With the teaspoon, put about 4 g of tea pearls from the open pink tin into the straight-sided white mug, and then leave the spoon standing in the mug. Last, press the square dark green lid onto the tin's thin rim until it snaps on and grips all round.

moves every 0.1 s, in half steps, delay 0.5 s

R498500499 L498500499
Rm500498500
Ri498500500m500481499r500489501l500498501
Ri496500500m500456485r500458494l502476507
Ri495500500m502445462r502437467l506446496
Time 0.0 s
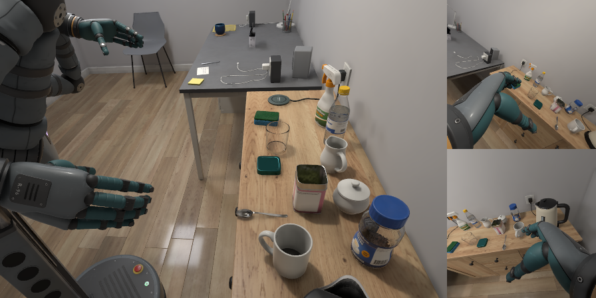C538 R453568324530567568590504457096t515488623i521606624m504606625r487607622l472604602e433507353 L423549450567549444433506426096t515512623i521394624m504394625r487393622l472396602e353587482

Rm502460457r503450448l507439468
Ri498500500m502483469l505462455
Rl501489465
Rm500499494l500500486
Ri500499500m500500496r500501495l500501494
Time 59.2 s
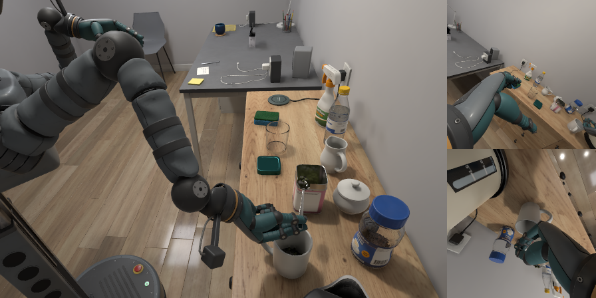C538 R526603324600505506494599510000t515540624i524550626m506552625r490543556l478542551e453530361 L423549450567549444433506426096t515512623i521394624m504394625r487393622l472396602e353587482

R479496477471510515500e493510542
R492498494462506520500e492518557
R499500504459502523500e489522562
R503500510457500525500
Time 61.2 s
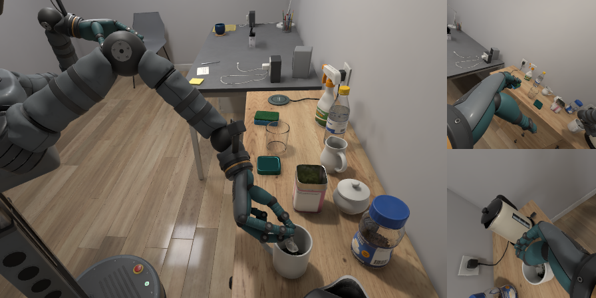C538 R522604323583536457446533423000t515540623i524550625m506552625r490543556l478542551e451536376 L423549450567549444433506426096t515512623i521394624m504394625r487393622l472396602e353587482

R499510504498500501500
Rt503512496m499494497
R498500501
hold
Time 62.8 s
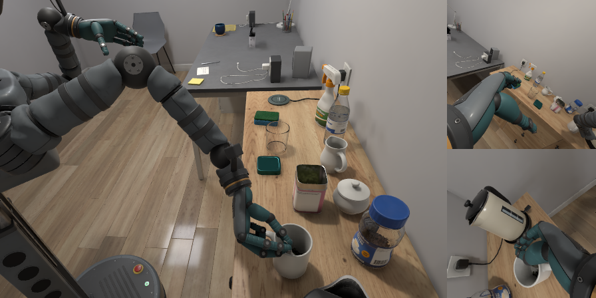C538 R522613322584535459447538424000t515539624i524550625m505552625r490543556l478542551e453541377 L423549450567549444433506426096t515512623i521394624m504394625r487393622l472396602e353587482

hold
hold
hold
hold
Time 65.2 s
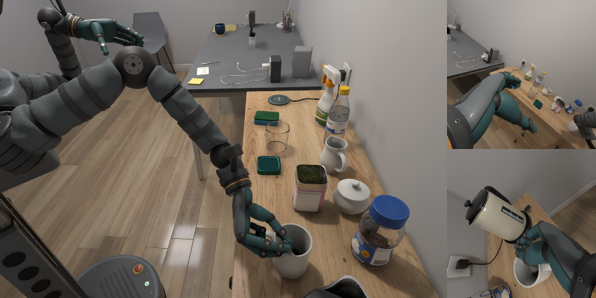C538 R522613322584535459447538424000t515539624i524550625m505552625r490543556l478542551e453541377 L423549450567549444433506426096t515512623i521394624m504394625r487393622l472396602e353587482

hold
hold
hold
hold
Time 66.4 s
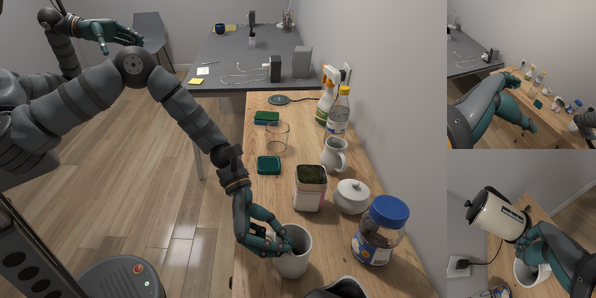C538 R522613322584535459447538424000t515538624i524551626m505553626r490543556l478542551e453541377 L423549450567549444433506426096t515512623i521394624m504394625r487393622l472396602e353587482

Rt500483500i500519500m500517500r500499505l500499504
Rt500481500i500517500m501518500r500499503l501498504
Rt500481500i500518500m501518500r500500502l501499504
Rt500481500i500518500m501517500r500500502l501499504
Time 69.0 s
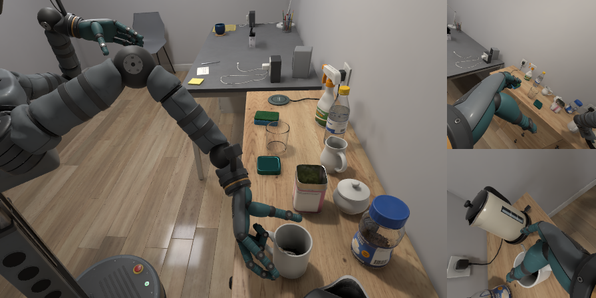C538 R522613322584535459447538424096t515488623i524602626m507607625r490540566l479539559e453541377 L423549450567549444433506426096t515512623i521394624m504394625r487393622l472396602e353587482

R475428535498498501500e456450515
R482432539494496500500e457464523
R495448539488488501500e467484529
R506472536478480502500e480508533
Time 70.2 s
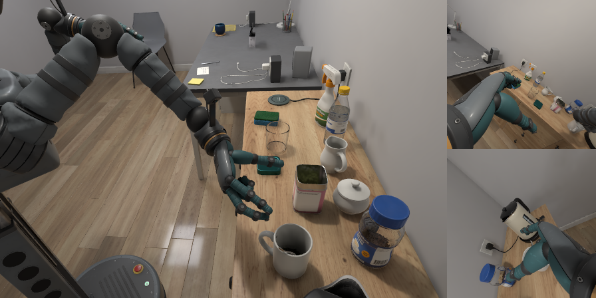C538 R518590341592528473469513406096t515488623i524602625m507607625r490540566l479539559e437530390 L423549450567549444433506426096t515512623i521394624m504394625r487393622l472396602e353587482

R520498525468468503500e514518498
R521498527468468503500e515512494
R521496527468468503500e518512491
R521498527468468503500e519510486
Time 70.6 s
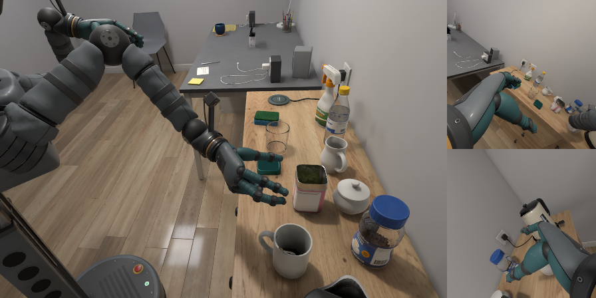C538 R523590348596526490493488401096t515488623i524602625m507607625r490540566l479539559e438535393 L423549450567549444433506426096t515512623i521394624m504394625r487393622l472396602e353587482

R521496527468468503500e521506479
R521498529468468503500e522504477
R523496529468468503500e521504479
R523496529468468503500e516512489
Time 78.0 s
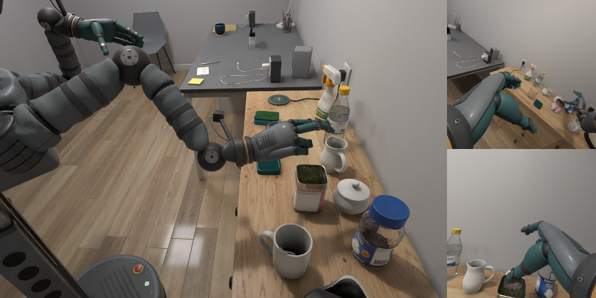C538 R542589373577550538561425475096t515488623i524605625m507607625r490540566l479539559e448544386 L423549450567549444433506426096t515512623i521394624m504394625r487393622l472396602e353587482

R511474488502490499500e506532505
R512474490502488501500e507534502
R512470499501486504500e507538502
R510472505500486506500e505538503
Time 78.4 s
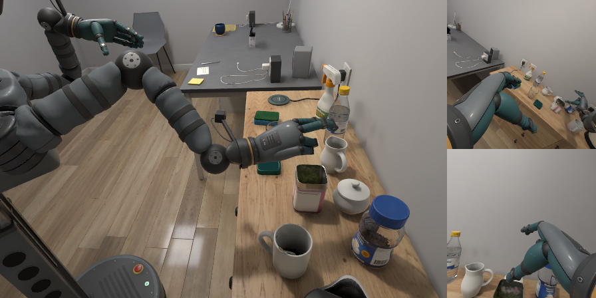C538 R544586371576549542562425476096t515488623i524605625m507607625r490540566l479539559e449547386 L423549450567549444433506426096t515512623i521394624m504394625r487393622l472396602e353587482

R507476517499484511500e503540503
R505478526498482513500e504548501
R504486534497482518500e502550501
R500496544494484523500e500546500
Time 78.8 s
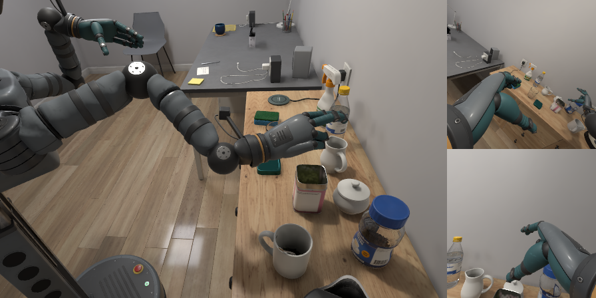C538 R547580369571550549564426481096t515488623i524605625m507607625r490540566l479539559e451554386 L423549450567549444433506426096t515512623i521394624m504394625r487393622l472396602e353587482

R497504553493486527500e496546501
R491516561492488529500e498548499
R488528564488492531500e497550497
R484540567487496533500e493550498
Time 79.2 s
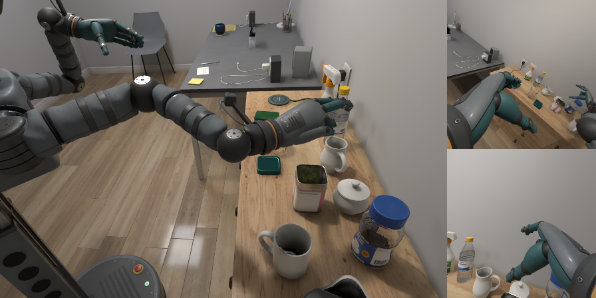C538 R548576375559558557574433492096t515488623i524605625m507607625r490540566l479539559e452563387 L423549450567549444433506426096t515512623i521394624m504394625r487393622l472396602e353587482

R482552566485500534500e493548496
R479560563482504532500e492546494
R473568558482506530500e490542495
R472574552483508528500e490540493
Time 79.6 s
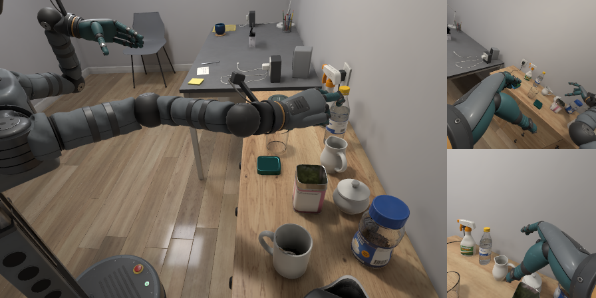C538 R547581388539573556587451504096t515488623i524605625m507607625r490540566l479539559e451573387 L423549450567549444433506426096t515512623i521394624m504394625r487393622l472396602e353587482

R470574546483512526500e490538493
R470576538481514522500e490536493
R469572530482514518500e490532493
R469568524483512513500e490528493
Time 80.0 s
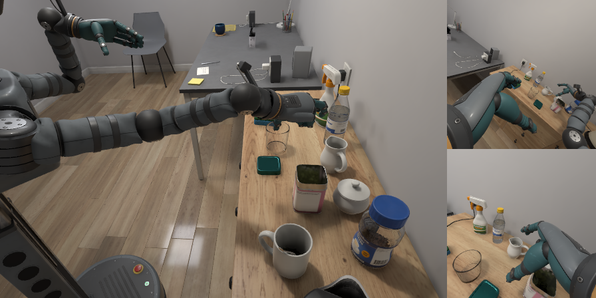C538 R542595401519588544597475507096t515488623i524605625m507607625r490540566l479539559e449584386 L423549450567549444433506426096t515512623i521394624m504394625r487393622l472396602e353587482

R470562519484512511500e490522495
R473554514486510508500e493516498
R478546509488508508500e492514494
R483536505491508505500e498510494
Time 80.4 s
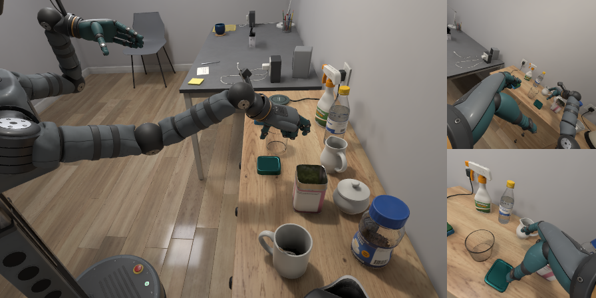C538 R535612410507595530600493499096t515488623i524605625m507607625r490540566l479539559e446592385 L423549450567549444433506426096t515512623i521394624m504394625r487393622l472396602e353587482

R488522501494506502500e499506496
R492512500496502501500
hold
hold
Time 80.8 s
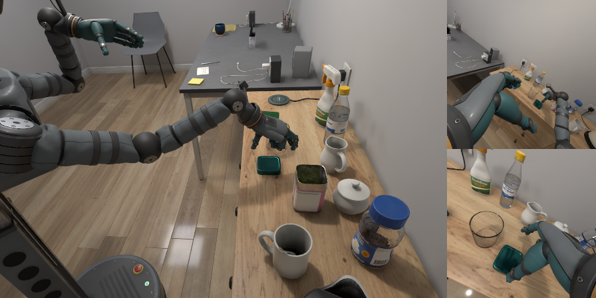C538 R529625413502598519600499492096t515488623i524605625m507607625r490540566l479539559e443597384 L423549450567549444433506426096t515512623i521394624m504394625r487393622l472396602e353587482

hold
hold
hold
hold
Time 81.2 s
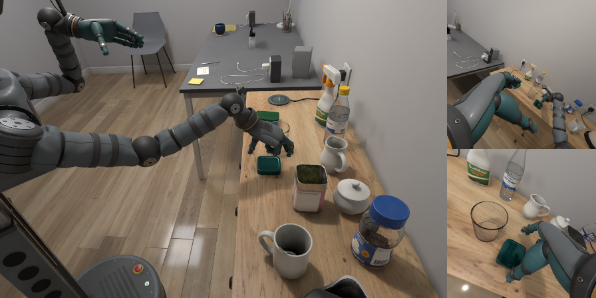C538 R528628414502599515599500489096t515488623i524605625m507607625r490540566l479539559e442598383 L423549450567549444433506426096t515512623i521394624m504394625r487393622l472396602e353587482

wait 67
R498508499
R497518497
R497528497
R498532499
R498534499
R497532497
R497528497502500499500
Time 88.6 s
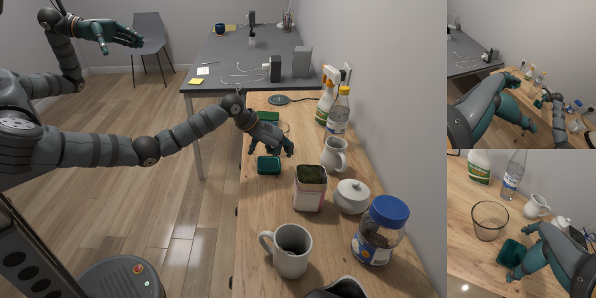C538 R528630414501599515599500489096t515488623i524605625m507607625r490540566l479539559e442599383 L423549450567549444433506426096t515512623i521394624m504394625r487393622l472396602e353587482

R498522499
hold
R498500499
hold
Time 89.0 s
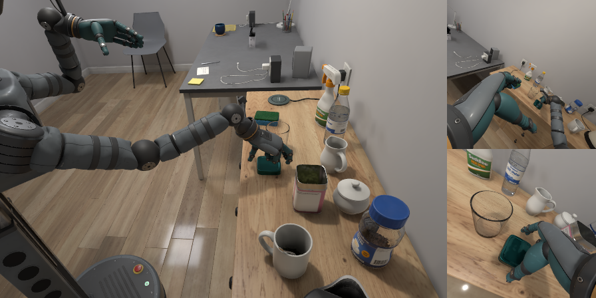C538 R528637413501599515599500489096t515488623i524605625m507607625r490540566l479539559e441601382 L423549450567549444433506426096t515512623i521394624m504394625r487393622l472396602e353587482

hold
Rt500508502i500497501m500497500
Rt500513502i500491501m500491500
Rt500516501i500488500m500488500
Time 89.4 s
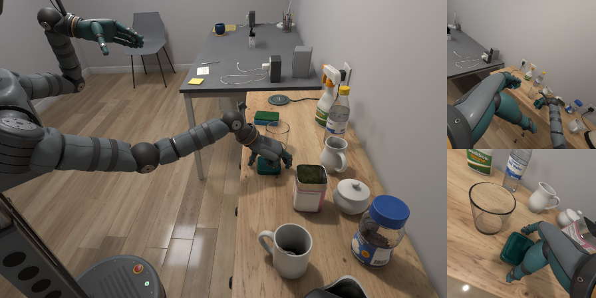C538 R528641414502599516599500489096t515488623i524605625m507607625r490540566l479539559e441602381 L423549450567549444433506426096t515512623i521394624m504394625r487393622l472396602e353587482

Rt500511500i500490500m500488500
Rm500488500
Rt500502500i500499500m499500500
Rt500508501i500497500m499500500r500500499
R497500497t500514501i500496501m500498500r500500497l500501498
Rt501514501i499494501m500495500l501500497
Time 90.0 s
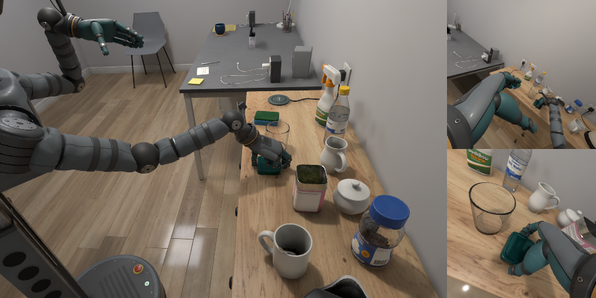C538 R528641414502599516599500489079t515501624i524594625m506595625r490540566l479539559e441602381 L423549450567549444433506426096t515512623i521394624m504394625r487393622l472396602e353587482

Ri499492501r500500497l501501497
Rm500494500r500500497l501501497
Rr500500497
Rr500500497l500500498
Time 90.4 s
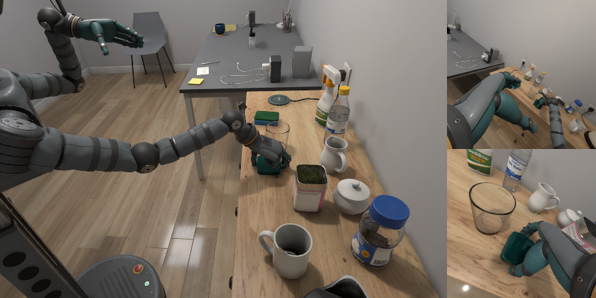C538 R528641414502599516599500489078t515502625i524595625m506595625r490540565l479539559e441602381 L423549450567549444433506426096t515512623i521394624m504394625r487393622l472396602e353587482

Rr500501497l500500498
hold
R498496499t500512500r500501498l500501498
R498488499
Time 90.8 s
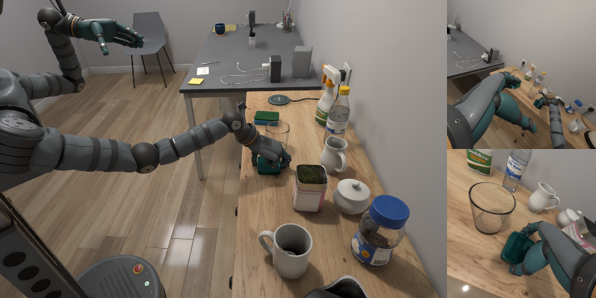C538 R528641413502599516599500489077t515502625i524594626m506595625r490540560l479540555e441602381 L423549450567549444433506426096t515512623i521394624m504394625r487393622l472396602e353587482

R499474496
R503456489r499501499l500501499
R506442479
R514430469
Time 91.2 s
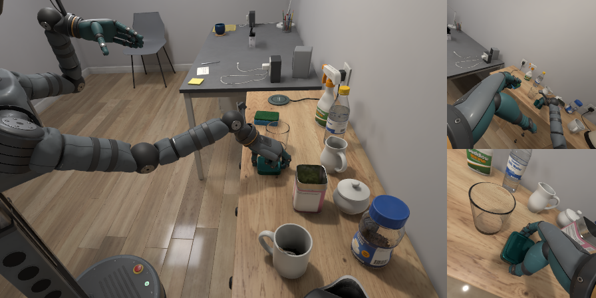C538 R528640413502599516599500489077t515502625i524594626m506595625r490541558l479540553e441602381 L423549450567549444433506426096t515512623i521394624m504394625r487393622l472396602e353587482

R518422461r500501499
R519420457
R519426457
R522432454
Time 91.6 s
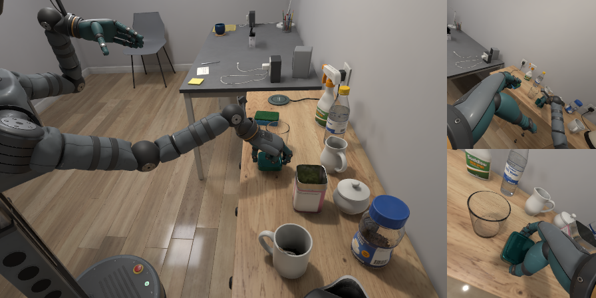C538 R529632411502599516599500489077t515502624i524594626m506595625r490542557l478542551e442600382 L423549450567549444433506426096t515512623i521394624m504394625r487393622l472396602e353587482

R525444445500502500500
R529456435
R532472430500502500500
R535486427500504500500
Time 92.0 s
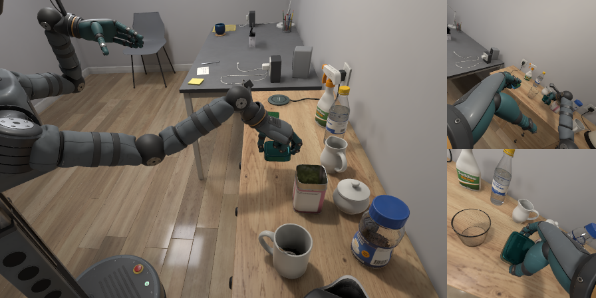C538 R533615403502599516599500489077t515502624i524594626m506595625r490543556l478542551e448593380 L423549450567549444433506426096t515512623i521394624m504394625r487393622l472396602e353587482

R535500427
R532512432499502498500
R523518445
R515516466500502500500
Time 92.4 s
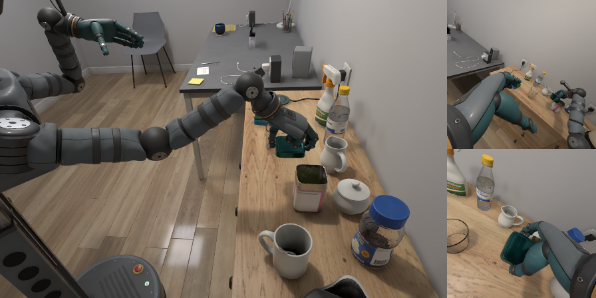C538 R540606390502599516599500488077t515502624i524594626m506595625r490543556l478542551e455586374 L423549450567549444433506426096t515512623i521394624m504394625r487393622l472396602e353587482

R506510484
R498504494499502498500
hold
hold
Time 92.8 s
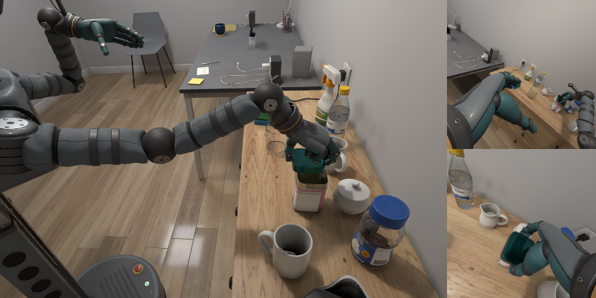C538 R548608375502599516599500486077t515502624i524594626m506595625r490543556l478542551e459582365 L423549450567549444433506426096t515512623i521394624m504394625r487393622l472396602e353587482

hold
hold
hold
hold
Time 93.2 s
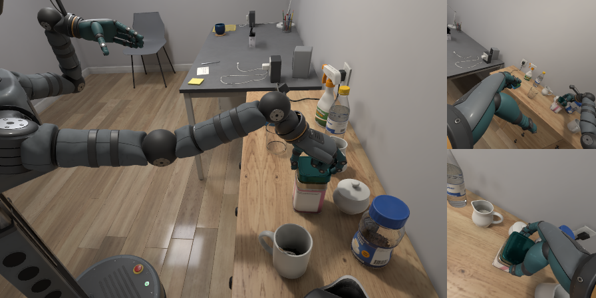C538 R549610373502599516599500485077t515502624i524594626m506595625r490543556l478542551e460582364 L423549450567549444433506426096t515512623i521394624m504394625r487393622l472396602e353587482

hold
R494504502t502521500i499489501m500490500r500500501l500500501
R492510502t502532497i499483500m500485498
R494514502t502534496i499482500m500484498
R496516499t502534496r500501499l501500500
R496514499
R494512500l500500499
hold
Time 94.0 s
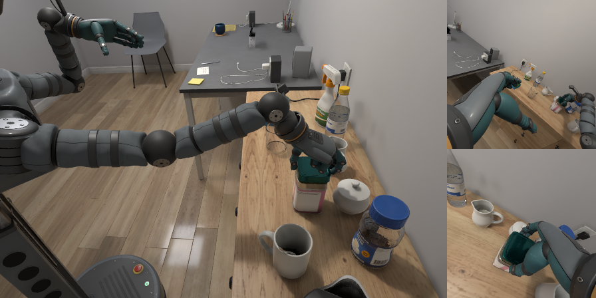C538 R548611373502599516599500485076t515503625i524594626m506594625r490542557l478542552e459583364 L423549450567549444433506426096t515512623i521394624m504394625r487393622l472396602e353587482

R496500501
hold
hold
R496498499
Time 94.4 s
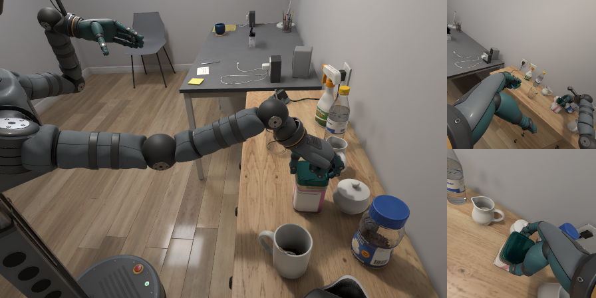C538 R548614373502599516599500485075t515503624i524593625m506594625r490543556l478542551e459585364 L423549450567549444433506426096t515512623i521394624m504394625r487393622l472396602e353587482

R496504499
R496510499
R496512501
R496512501
R496516499
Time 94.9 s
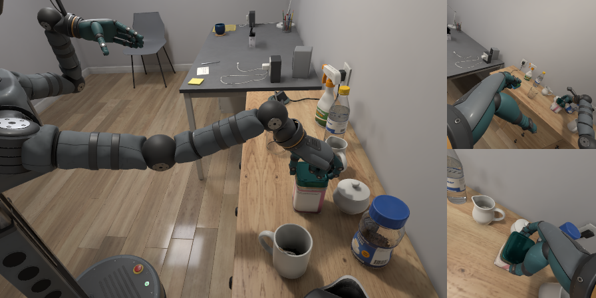C538 R548615373502599516599500485075t515503624i524594625m506594625r490543556l478542551e459585364 L423549450567549444433506426096t515512623i521394624m504394625r487393622l472396602e353587482

R496522499501500502500
R496526499
R496530499
R496532501
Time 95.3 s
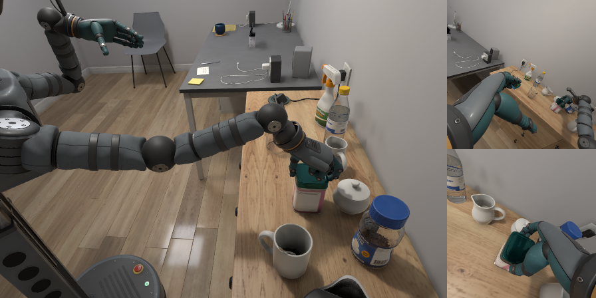C538 R548616373503599516599499485076t515503624i524593625m506594625r490543556l478542551e458586363 L423549450567549444433507426096t515512623i521394624m504394625r487393622l472396602e353587482

R494534500
R494534500
hold
R494534500
